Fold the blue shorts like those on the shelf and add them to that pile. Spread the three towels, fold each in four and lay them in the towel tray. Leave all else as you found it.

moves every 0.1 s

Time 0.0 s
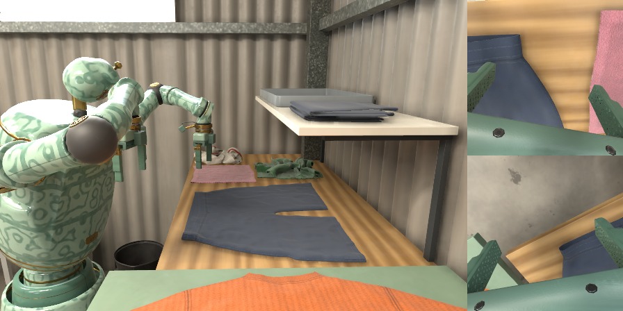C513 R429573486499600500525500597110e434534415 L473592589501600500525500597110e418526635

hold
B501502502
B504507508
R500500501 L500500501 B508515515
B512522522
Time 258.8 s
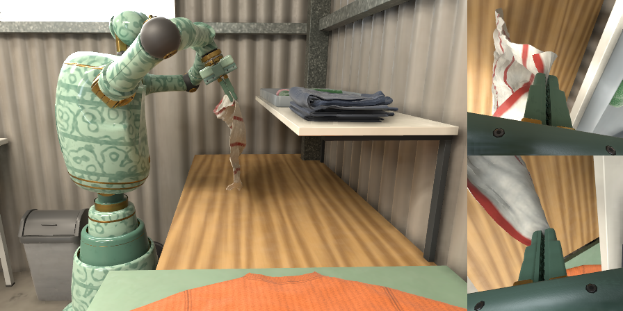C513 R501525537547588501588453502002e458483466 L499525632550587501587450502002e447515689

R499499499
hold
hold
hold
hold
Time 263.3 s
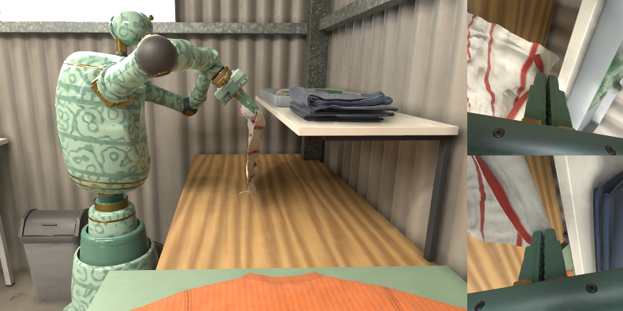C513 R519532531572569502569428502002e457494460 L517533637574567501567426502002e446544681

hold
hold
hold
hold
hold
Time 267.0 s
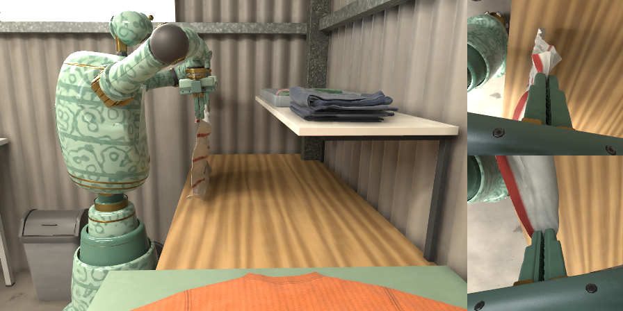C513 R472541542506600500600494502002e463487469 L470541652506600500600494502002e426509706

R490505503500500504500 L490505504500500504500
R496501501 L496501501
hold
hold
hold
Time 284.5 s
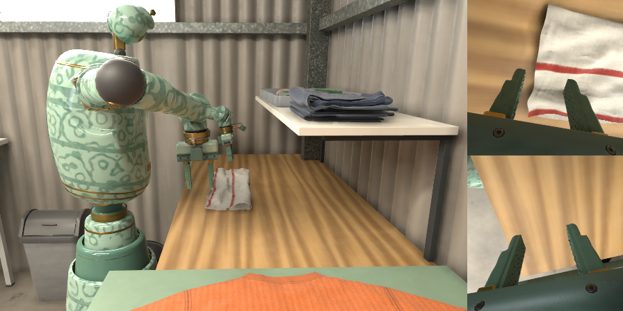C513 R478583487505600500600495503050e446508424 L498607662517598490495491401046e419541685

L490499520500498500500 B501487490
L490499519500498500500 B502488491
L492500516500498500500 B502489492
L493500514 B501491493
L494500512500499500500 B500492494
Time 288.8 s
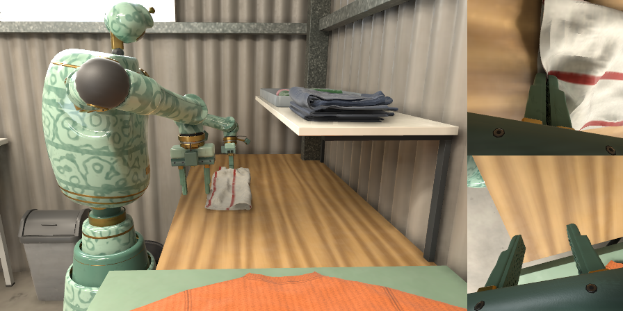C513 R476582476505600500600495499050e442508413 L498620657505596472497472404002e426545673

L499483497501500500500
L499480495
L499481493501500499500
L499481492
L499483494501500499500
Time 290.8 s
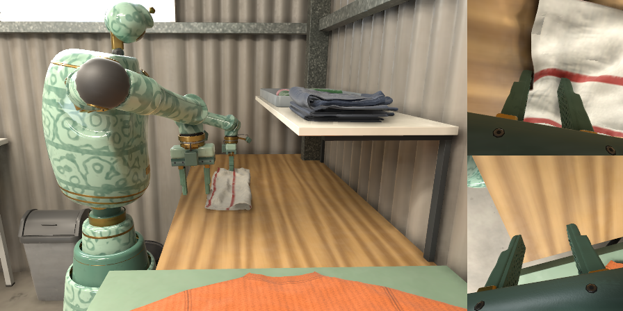C513 R476583476505600500600495499050e442508413 L499618657502600493498493400032e428545672

L499500501503500500500
L499502501
L499505501
L500506500
L500504500
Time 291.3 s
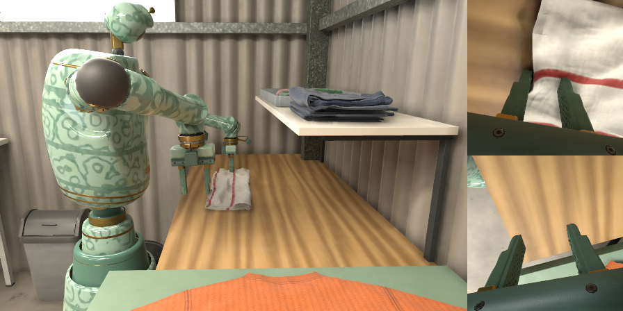C513 R476583476505600500600495499050e442508413 L498620657502600495498495400032e428546672

L500502499
hold
hold
L499498499500500500500
L499495499501500500508
L500496498
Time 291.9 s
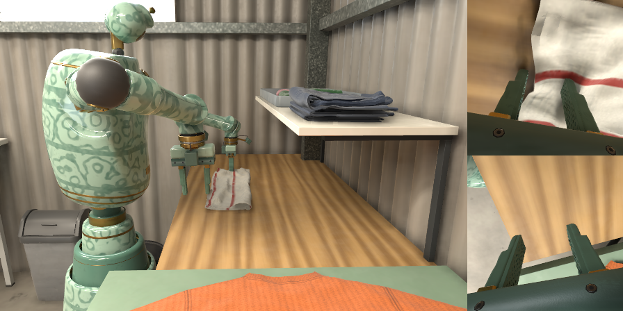C513 R476583476505600500600495499050e442508413 L498619657502600496498496400040e428545672

L500498497
L500502498
L500504499
L499505500
L499504500
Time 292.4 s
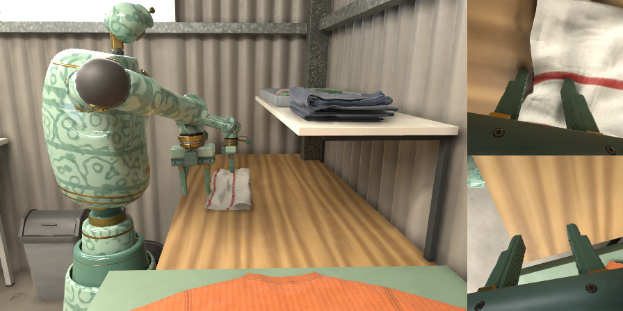C513 R476582476505600500600495499050e442508413 L498620656502600496498496400040e429546672

hold
hold
L499503499499500500495
L499503497499500500490
L500503496
L500503495499500500494
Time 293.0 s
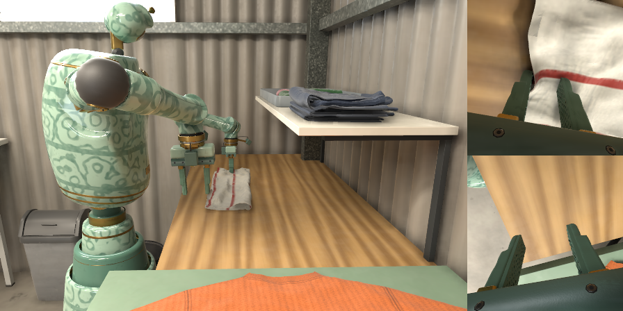C513 R476582476505600500600495499050e442508413 L498620656502600496498496400030e429546672

L500503494498500500500
L499503496499500500495
L499503496499500500500
L499503496499500500495
L499503496
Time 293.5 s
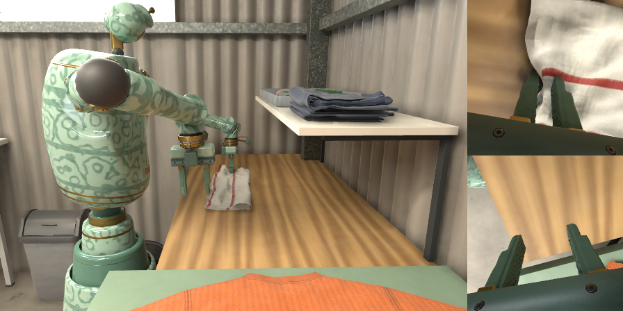C513 R476583476505600500600495499050e442508413 L499620654502600494499494400016e429546672

L499503496499500500494
L499503496
L499503496500500501494
L499503495500501501494
L500504496499501500500
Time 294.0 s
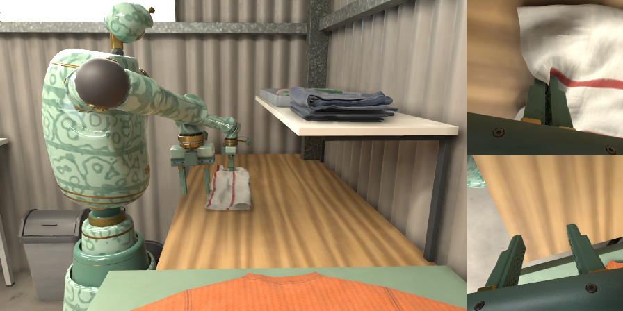C513 R476582476505600500600495499050e442508413 L498620652502600494499494400003e429547671

L500503497499500500500
hold
hold
hold
L499493498498500500500
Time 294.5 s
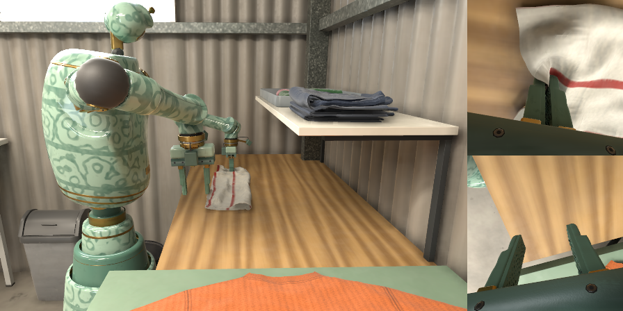C513 R476583476505600500600495499050e442508413 L498620651502600493498493400003e429547671

L499483497496500500500
L500478495495500499500
L499478493495500499500
L499479493495500498500
L499480492496500498500
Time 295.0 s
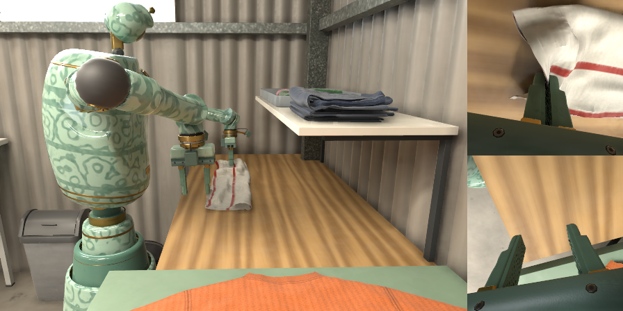C513 R476582476505600500600495499050e442508413 L498610649504599485498485401003e427542674

L498481490497500498500
L499481489
L499481488
L499483488500501499500
L499490493
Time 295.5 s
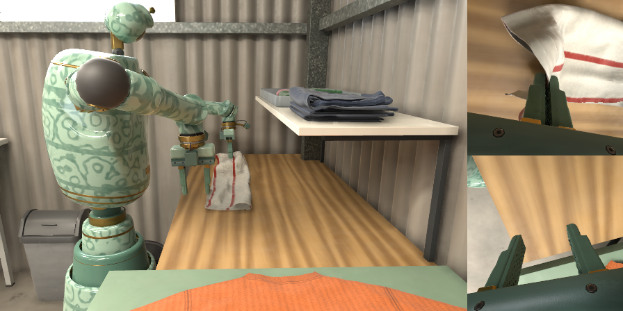C513 R476583476505600500600495499050e442508413 L498600643507598483497483402003e426538676

L500496498
hold
hold
hold
hold
hold
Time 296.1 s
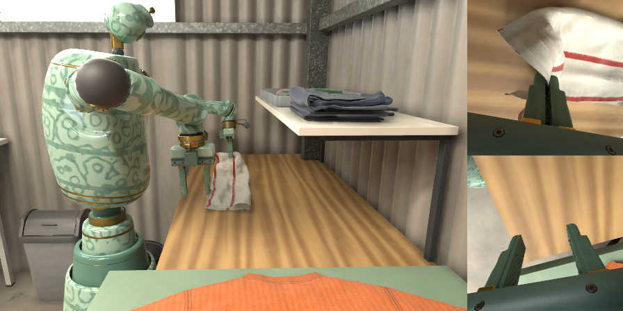C513 R476582476505600500600495499050e442508413 L498599642507598483497483402003e426537676

R500499498500506500500 L499494493502500500500
R500499495501512499497 L499489486504500500500
R499499494501514499500 L498487483505500500500
R499499495501513499500 L498487482505500500500
R500498495501513499500 L499488483504501500500
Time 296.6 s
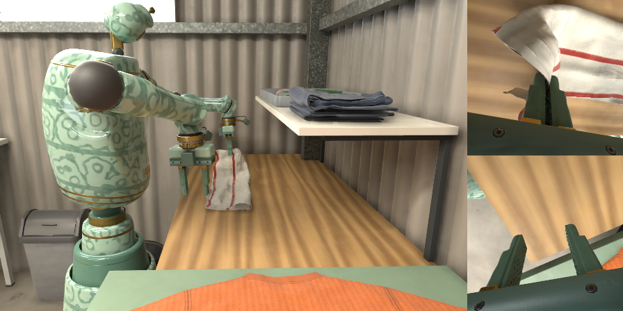C513 R476582474506600500598494482047e439509412 L498594636507599488497489401003e430538675

R500498495501514499500 L499488483504501500500
R499499494501515499500 L498489479506500500500
R499499493501516499496 L498491476507499499500
R500498493502517499500 L498492474507500499500
R500498494502517499500 L498492474507500499500
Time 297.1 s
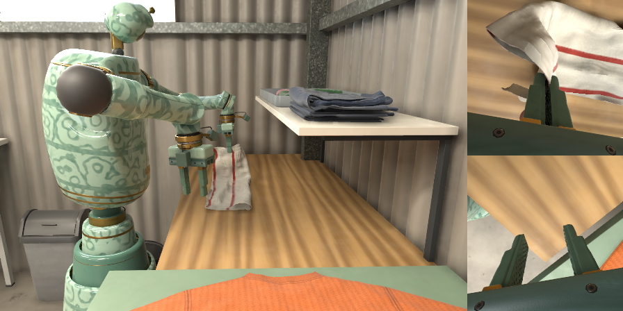C513 R476581470508600500587493451043e434511409 L497588623508600500497501400003e438539671

R500498494501517499500 L498492474508499499500
R500498493501517499497 L498492474508499499500
R499498493502517499500 L499494473509499499500
R499499493502516499500 L499497471510499499500
R500499494501516500500 L498498470510499498500
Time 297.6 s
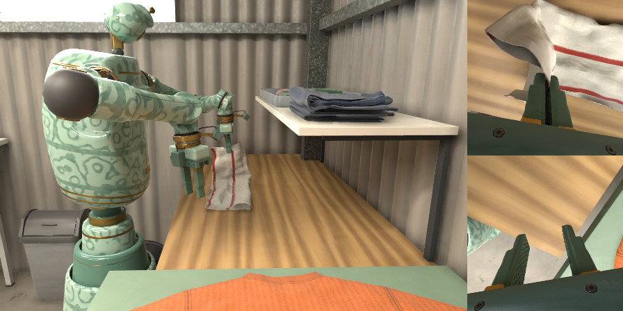C513 R476581467510599500567493426040e429512408 L497585608510598517498518402003e454539660

R500498493501517500496 L498498470510499498500
R500498494502517499500 L499498471510499498500
R499498494502516498500 L498498471510499498500
R499499494502515499500 L498501471510499499500
R500499494502514499500 L498504471509498499500e527481459
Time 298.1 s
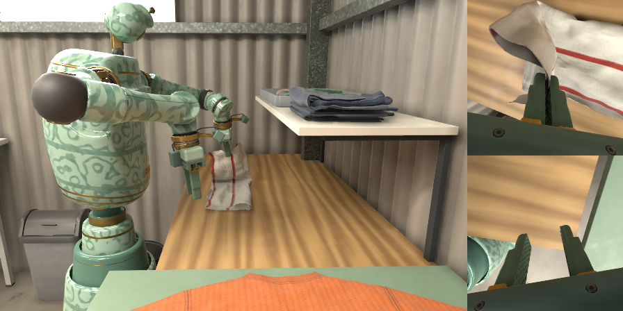C513 R476580463511599500541496409036e425514407 L496584591513592537501537407003e472532642

R500498495501514499500 L498506472509498498500
R499498495501513499496 L498506473509499498500
R499499495502513499500 L498506472509499498500
R500499495502513499500 L498506472509498498500
R500499496501510500500 L499508474508499498500
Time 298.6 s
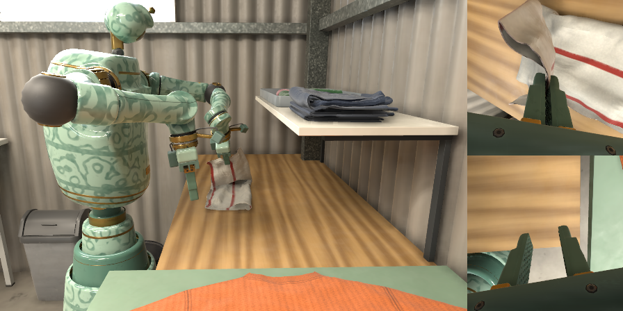C513 R476579461513599500518498402032e421515406 L496588577515584551505551414003e482525617

R500499497501508500500 L499511477506499499500
R499499498501507500500 L498513478505499499500
R499498498501506499500 L498514477504500499500
R499499497501506499500 L499513477504500499500
R500499497501506500500 L499513478504499499500
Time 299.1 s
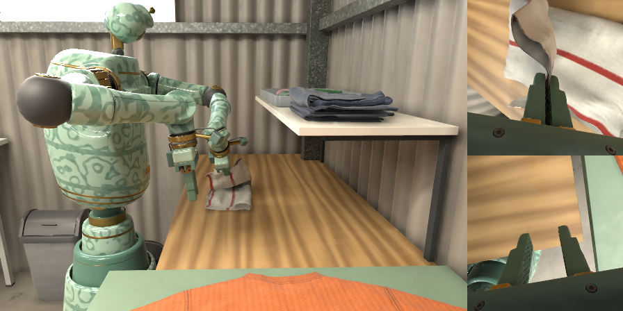C513 R476579459514599500502500400032e419515406 L495595563515577562508562422003e482528597

R500499499500504500500 L499516479503499499500
L499520480503500500500
L498521480502500500500
L498521481501500499500
L498521484
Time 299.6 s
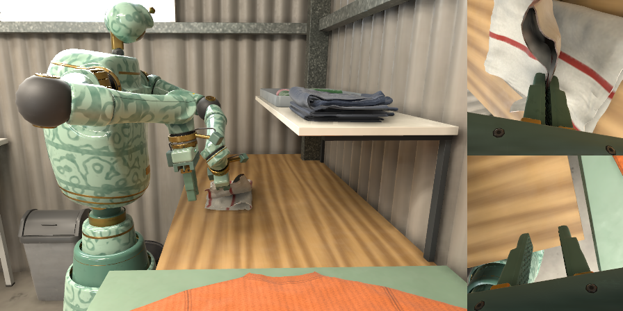C513 R476579458514599500498500400032e419515406 L495606551515573567509566425003e477537581

L499520488
L499513494
hold
hold
L500499500500500500500
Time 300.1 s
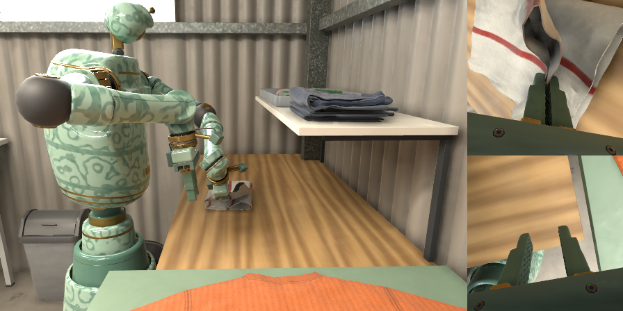C513 R476579458514599500499500400032e419515406 L495611548515573566509566425003e473543578

hold
hold
hold
L500506500501500500500
L500511499
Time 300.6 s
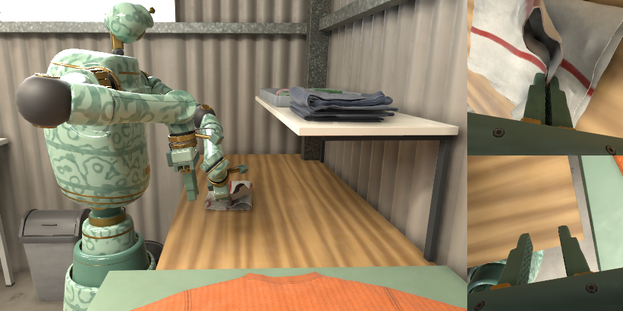C513 R476579458514599500499500400032e419515406 L495613548515572567509567426003e473544577

L500512499
L500509501498500500517
L499503500495501501500
L499498498492502502507
L499499494488502503500
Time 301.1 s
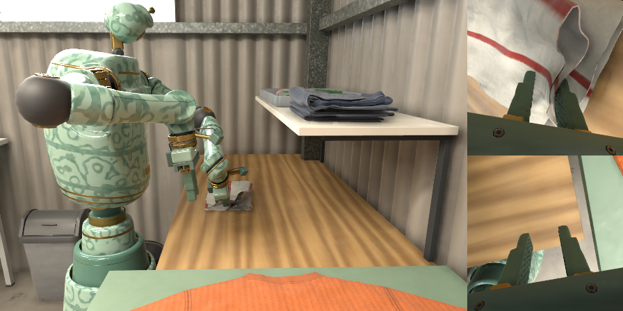C513 R476579458514599500499500400032e419515406 L495616547514578560507560420024e472546580

L499501492485502503500
L499501491484502503500
L499501489484502503500
L499502488484502503500
L499502488484502503500
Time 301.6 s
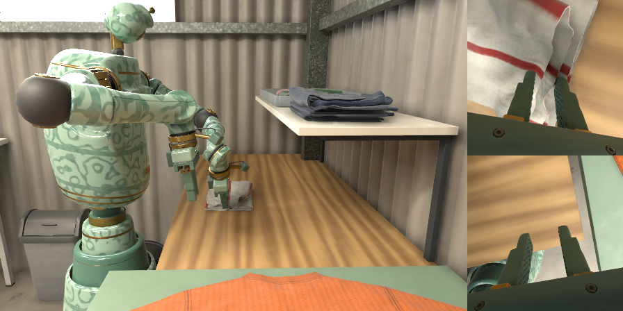C513 R476579458514599500499500400032e419515406 L494616542512592536501537407024e474549592

L499501488485501503500
L500501487485501502500
L500501485486501502500
L499500485488501503500
L499498485491501502500
